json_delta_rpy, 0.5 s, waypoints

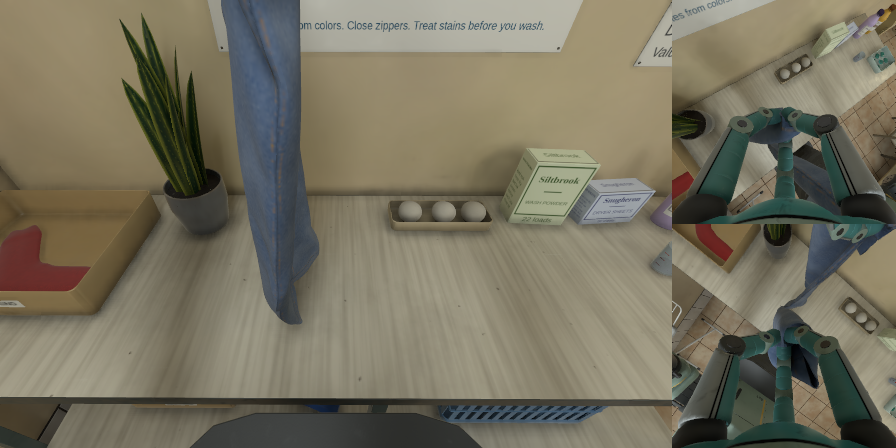R 407 75 1482, 37 25 -89, 19 -96 -19, 2, tips 0 -12 145, 9 1 147, -6 3 147. L 588 74 1482, 42 -48 -77, -11 -87 48, 1, tips 0 5 146, 4 -7 146, -13 -5 144. Base. Head 0 42. Camera 110 2 1449, 74 0 -67, 0 -100 0

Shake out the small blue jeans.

{"right": {"position": {"x": -0.5, "y": -38.7, "z": -30.0}, "rotation": {"roll": -1.5, "pitch": 1.5, "yaw": -1.3}, "grip": 0.27, "thumb": {"thumb_x": 0.0, "thumb_y": 27.5, "thumb_z": -18.4}, "index": {"index_x": -37.3, "index_y": -17.3, "index_z": -34.2}, "middle": {"middle_x": 35.9, "middle_y": -20.8, "middle_z": -35.5}}, "left": {"position": {"x": -0.2, "y": -38.1, "z": -30.1}, "rotation": {"roll": 2.4, "pitch": 2.6, "yaw": -0.3}, "grip": 0.25, "thumb": {"thumb_x": 0.0, "thumb_y": -28.9, "thumb_z": -21.9}, "index": {"index_x": -32.9, "index_y": 22.9, "index_z": -33.6}, "middle": {"middle_x": 30.3, "middle_y": 15.0, "middle_z": -24.0}}, "base": {"forward": -0.1, "left": 0.0, "turn_left": 0.0}}
